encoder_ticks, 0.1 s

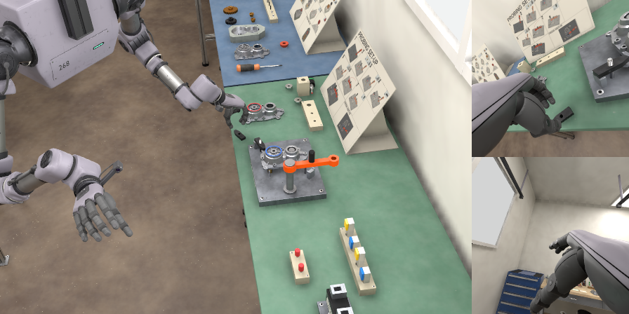R joints 2 25 129 146 50 -109, 569 -331 464, 88 -15 -44, 32 -50 80, 96, tips 15 -12 123, 26 105 124, 5 106 125, -16 106 122, -40 102 103. L joints -38 22 104 -23 -61 94, 208 472 70, 0 0 -100, -36 -93 0, 32, tips 15 -23 125, 23 -70 125, 5 -71 125, -11 -40 66, -27 -37 59. Torso joints 681. Base. Camera 1291 -741 1333, -50 56 -66, 78 62 -7
2072,2336,3515,3713,2617,810,96,15,-12,123,26,105,124,5,106,125,-16,106,122,-40,102,103,1617,2295,3230,1787,1349,3120,32,15,-23,125,23,-70,125,5,-71,125,-11,-40,66,-27,-37,59,681,0,0,2048

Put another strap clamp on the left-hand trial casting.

2072,2335,3515,3712,2617,810,96,15,-12,123,26,105,124,5,106,125,-16,106,122,-40,102,103,1593,2304,3217,1781,1370,3156,33,15,-24,125,22,-71,126,5,-71,125,-11,-40,66,-27,-37,59,681,0,0,2048
